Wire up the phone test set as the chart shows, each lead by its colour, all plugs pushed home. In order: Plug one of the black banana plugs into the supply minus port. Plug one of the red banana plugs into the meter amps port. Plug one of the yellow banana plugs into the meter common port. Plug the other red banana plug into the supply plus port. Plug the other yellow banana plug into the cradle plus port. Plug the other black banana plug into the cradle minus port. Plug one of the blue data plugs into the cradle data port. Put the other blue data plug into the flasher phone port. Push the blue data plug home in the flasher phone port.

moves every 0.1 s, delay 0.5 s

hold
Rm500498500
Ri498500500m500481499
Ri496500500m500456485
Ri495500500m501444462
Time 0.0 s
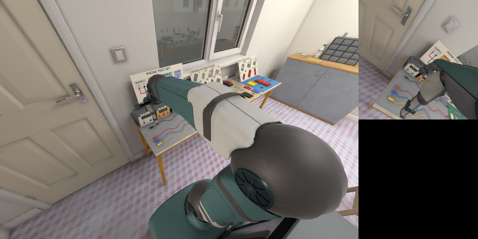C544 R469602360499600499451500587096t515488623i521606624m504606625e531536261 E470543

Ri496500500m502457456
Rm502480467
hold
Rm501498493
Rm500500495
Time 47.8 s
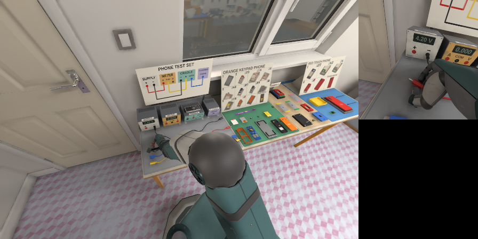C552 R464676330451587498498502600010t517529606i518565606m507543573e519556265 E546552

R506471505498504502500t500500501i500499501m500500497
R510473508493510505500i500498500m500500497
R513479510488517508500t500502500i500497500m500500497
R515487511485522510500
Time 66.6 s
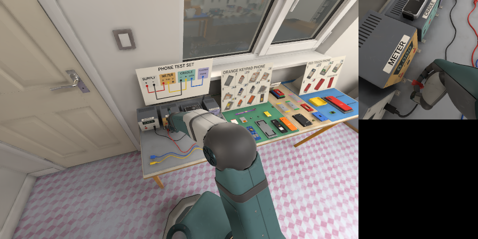C552 R483668354430568522571568518002t518534606i519556608m507545562e527558272 E546552

R498501507
R499500506500500500500
R499499505
R499499505
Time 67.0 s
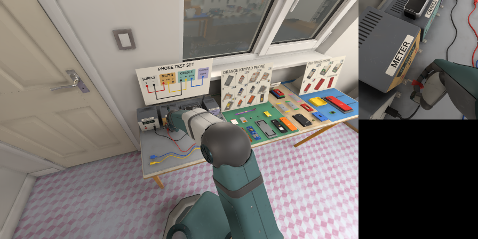C552 R483669356432570519573567514002t518534606i519556608m507545562e527560274 E546552

R498500505t501504498i501495497
R498500505t501505497i501494496
R499500503500500500500t501506497i501493496
Rt502507497
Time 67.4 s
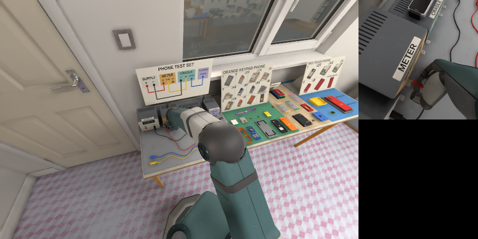C552 R482670359432571519573567513002t518534606i519556608m507545562e526563276 E546552

Rt502508497i502492496
hold
Rt502510495i502490494
Rt503514493i502486491m500500501
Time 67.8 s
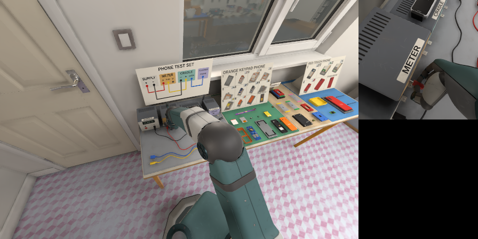C552 R482670361432571519573567513001t517534606i519556607m507545562e526564277 E546552

Rt503515492
R498499503t503516492i503485491
R497498506
R497498507t503515492m500500499
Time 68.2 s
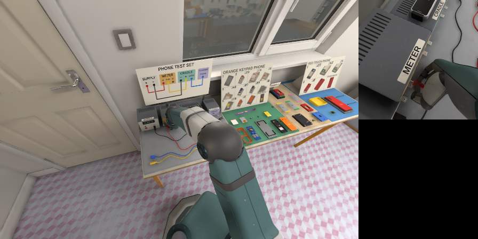C552 R482670361432571519573567513001t517535606i519556607m507545562e526564277 E546552

R497498507
R497499507
R497498507
R496498508
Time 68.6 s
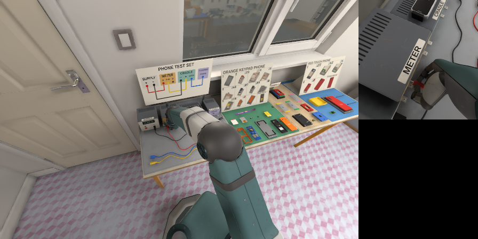C552 R482670361432571519573567513001t517535606i519556607m507545563e526564277 E546552

R495498508
R496499507
R497499507
R498500505
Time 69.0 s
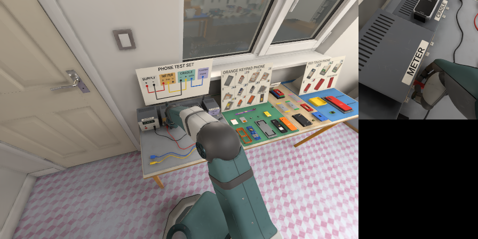C552 R481670363432571519574567512000t516536606i519556607m507545562e525566278 E546552

R499500502
hold
R498499502
hold
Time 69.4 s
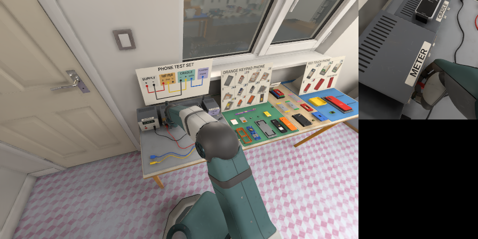C552 R481670364432571519574567512000t515536605i519556607m507545562e525567279 E546552

hold
Rt501508496i501492496
Rt499500500i500499500
Rt500498500i500502500
Rt501495502i500504500
Rt501494499i499508500m500499503
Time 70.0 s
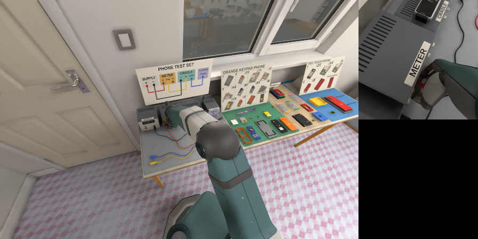C552 R481670363432571519573567512000t516536605i519556607m507545562e525566278 E546552

Rt501493500i499509499m500498507
Rt501496500i499506500m500498508
Ri500502500m500499507
R502498499m499500505
R505495497i500499500m499500503
R508490494500501500500m500501503
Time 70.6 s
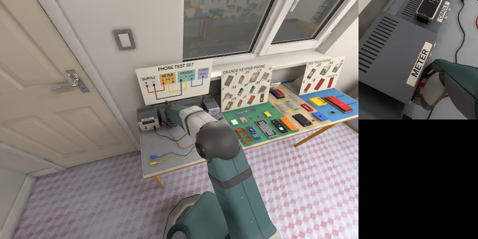C552 R481669364432571519573567513008t516530606i518563608m507545564e525566278 E546552

R510484490
R511482485500501500500
R510482482
R508484482
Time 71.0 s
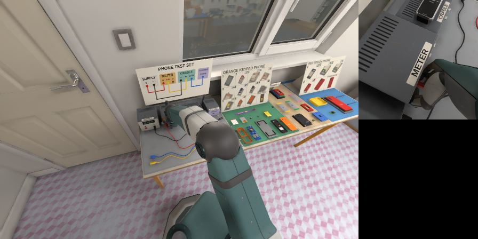C552 R481669364432571519573567513012t517527606i518567608m507543572e525566278 E546552

R505487485
R503492490
hold
R500499499
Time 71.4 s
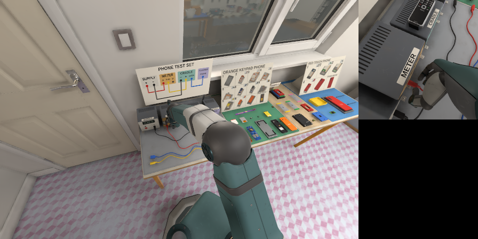C552 R485662358432571520573567512013t517527606i518566608m507544574e529557272 E546552

hold
hold
R499500494502495499500
R497500487504490499500
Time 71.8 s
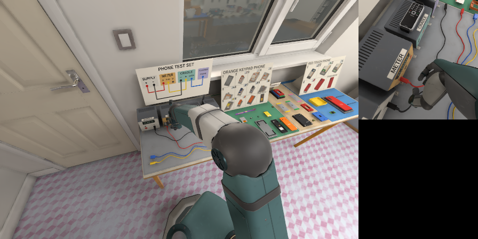C552 R487658353432571520573567512013t517527606i518566608m507544574e530553268 E546552

R495498481506485499500
R494498477507482498500
R492499473509478497500
R491498469511475497500
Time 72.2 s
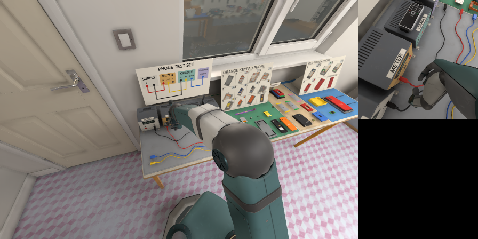C552 R487657352432571519573567513013t517527606i518566608m507544574e530553267 E546552

R491498467511475496500
R490498467511475496500
R489499467512474495500
R489500467513474495500
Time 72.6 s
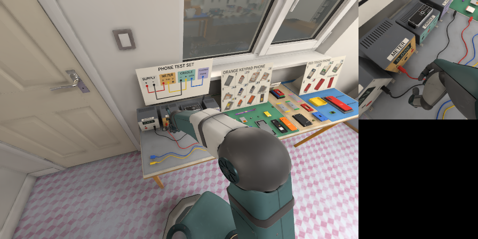C552 R485657343431571509569562536013t517527606i518566608m507544574e531549262 E546552

R489501466513475495500
R489503466513475495500
R489505466513475494500
R488506467513475494500
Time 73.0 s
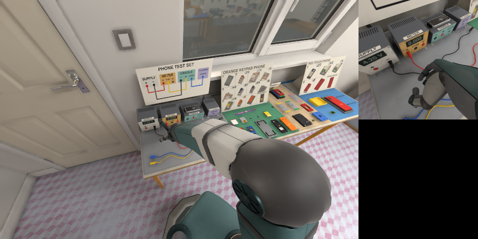C552 R481657329434575496552549570013t517527606i518566608m507544574e532543254 E546552

R488509468513477495500
R489511469513479496500
R491511473511482496500
R492510478509485497500
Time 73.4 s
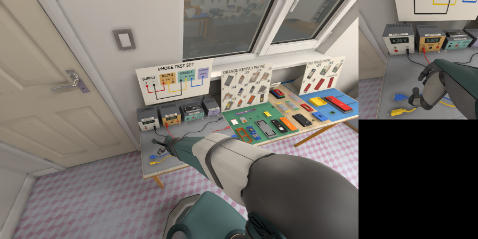C552 R477658315445582488523529593013t517527606i518566608m507544574e533540247 E546552

R493508484507489498500
R496506488505492498500
R498503493
R498501497501499500500
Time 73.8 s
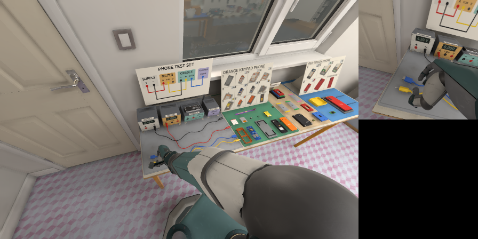C552 R473662302456589488492509599013t517527606i518566608m507544574e531539243 E546552

R499500499
R500500499500500500500
R499500500
R496502503502500501500
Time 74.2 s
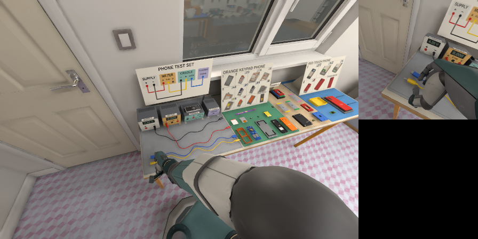C552 R471665296461592491477500597013t517527606i518566608m507544574e528540244 E546552

R494505506504500503500
R491508508506499505500
R489510509507499506500
R490513508506500506500
R493516506505500505500
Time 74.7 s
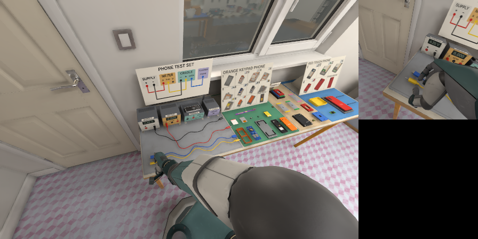C552 R471666296461592491476499597013t517527606i518566608m507544574e527541244 E546552

R496515504
R499511501501500501500
R500506500
hold
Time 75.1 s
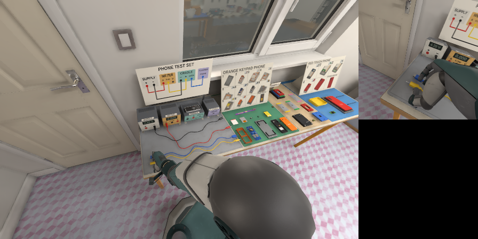C552 R467669299456590498475490596013t517527606i518566608m507544574e523544249 E546552

hold
Rt500505500i500495500
R500501501
R500502502
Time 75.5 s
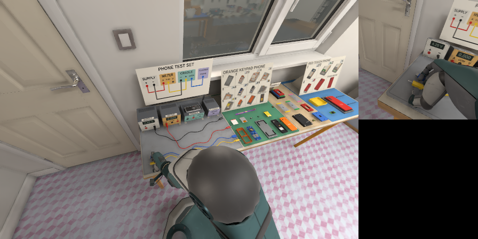C552 R465675301452588502476485596013t517527606i518566608m507544574e517550255 E546552

Ri501495500
Ri501495500
R500501501t499498500
Rt499496500i500495500
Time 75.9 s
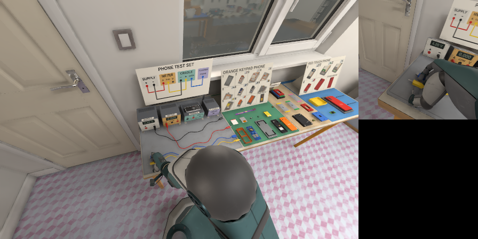C552 R465675301452587502476485596010t518529606i518564608m507544574e517550255 E546552

Rt500497500i500495500
Ri500495500
Ri500498500
R501501498t500503499i500498498m500500499
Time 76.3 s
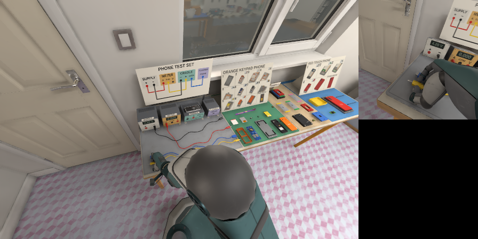C552 R465675302452587502476485596004t518532606i519558608m507544574e517550256 E546552

R501501496498500499500t500507498i501495497m500500497
R502501495496500497500t501509497i502493495
R502501494495500496500t500504499i501495497m500500497
R501501495493500495500t500500499i501496497m500500497
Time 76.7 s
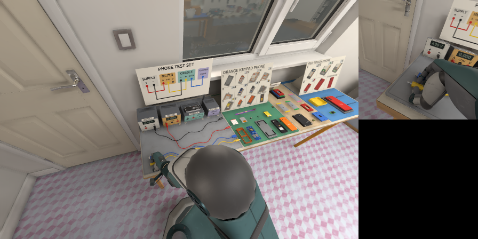C552 R465675302452587502476485596004t518529606i519554608m507544574e517551256 E546552

R501501496493500494500i500495497m500500497
R501501498495500495500i501494496m500500497
R500501499497500497500t500502499m500500497
R500501500t499500500i500496498m500500497
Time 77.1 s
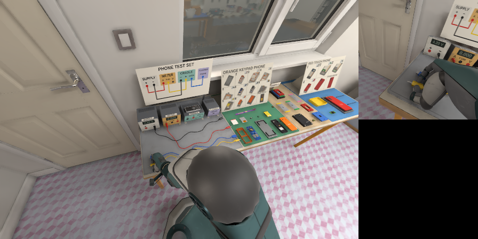C552 R465675300454589498476489596001t518533606i519556608m507544572e517550255 E546552

R500500500t499501500i500495498m500500497
R500496501t499502500i501494497m500500497
R501489502t500503499i501493496m500500497
R501479503500501500500t500500499i501496497m500501498
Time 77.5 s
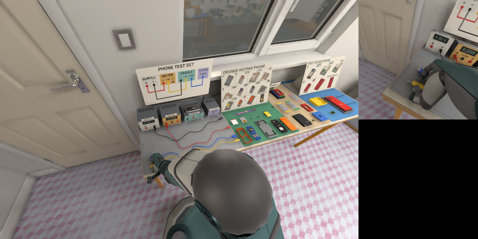C552 R466676298460591491475499597002t518532605i519555607m507544568e519548252 E546552

R502471504499502500500t500500499
R506464509497505501500
R509463516495510502500
R513475522491516504500
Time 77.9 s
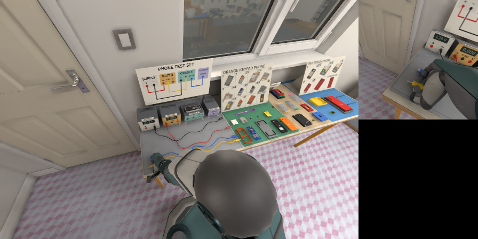C552 R466674299461591490475500597002t518533606i519555608m507544564e520547252 E546552

R517490526487522505500
R518499529486524506500
R519503529486525506500t500502499i501495497
R520505529487525506500i501494497
